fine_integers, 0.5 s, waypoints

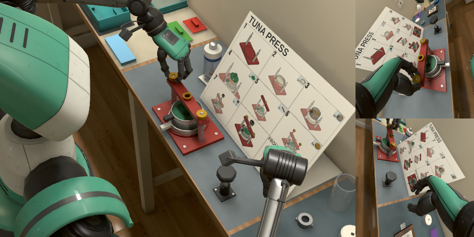R 464 -218 170, 0 -1 -100, 65 76 -1, 34, tips 15 22 124, 23 71 126, 6 71 125, -10 40 66, -21 39 60. L 463 229 125, 1 0 -100, -54 84 0, 19, tips 16 -28 124, 24 -62 125, 6 -62 125, -10 -43 56, -22 -42 51. Base. Camera 19 -672 1041, 30 60 -74, 89 -46 -1
46436,-21797,16995,-10787,-29499,142,3385,1505,2222,12416,2329,7095,12569,598,7120,12530,-969,4005,6576,-2147,3895,5971,46295,22861,12480,-8881,30070,-52,1881,1585,-2824,12422,2431,-6205,12540,573,-6205,12465,-987,-4304,5621,-2167,-4156,5086,0,0,0

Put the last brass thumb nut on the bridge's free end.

46465,-21823,16905,-10761,-29477,219,3374,1520,2165,12369,2325,7090,12571,596,7128,12473,-978,4085,6509,-2165,3943,5863,46390,22760,12454,8178,30264,-39,386,1765,-5336,11517,2158,-4894,12057,568,-5404,12114,-998,-4328,5610,-2098,-4070,5158,14,17,1
